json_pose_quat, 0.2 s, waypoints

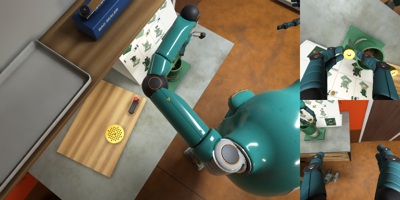R 319 -375 313, 66 25 -71, 35 -94 0, 126, tips 0 -75 146, 12 74 147, -12 74 147. L 513 7 160, -1 -1 -100, -69 72 0, 32, tips 0 25 145, 12 -24 146, -12 -24 146. Base. Camera 159 435 1048, 25 -17 -95, -58 -81 -1
{"right": {"position": [0.319, -0.375, 0.313], "rotation": [0.069, -0.909, -0.161, -0.377], "gripper": 0.126, "thumb": [0.000, -0.075, 0.146], "index": [0.012, 0.074, 0.147], "middle": [-0.012, 0.074, 0.147]}, "left": {"position": [0.513, 0.007, 0.160], "rotation": [0.004, 0.373, -0.928, 0.001], "gripper": 0.032, "thumb": [0.000, 0.025, 0.145], "index": [0.012, -0.024, 0.146], "middle": [-0.012, -0.024, 0.146]}, "base": [0.000, 0.000, 0.000]}

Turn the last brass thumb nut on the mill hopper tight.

{"right": {"position": [0.319, -0.375, 0.312]}, "left": {"position": [0.513, 0.005, 0.160], "rotation": [0.004, 0.555, -0.832, 0.002], "thumb": [0.000, 0.026, 0.145]}}
